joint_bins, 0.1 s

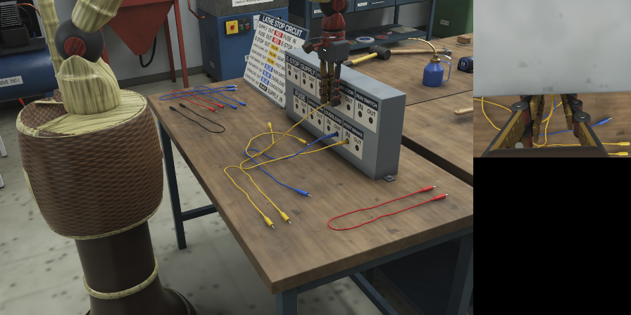R joints 18 36 20 71 0 52 -17, 699 -212 193, 0 0 -100, -1 -100 0, 26. Torso joints 353. Base. Camera -33 -1325 716, 31 82 -47, 92 -38 -7

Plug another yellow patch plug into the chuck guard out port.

130 116 132 140 129 123 130 49 128 128 128 128
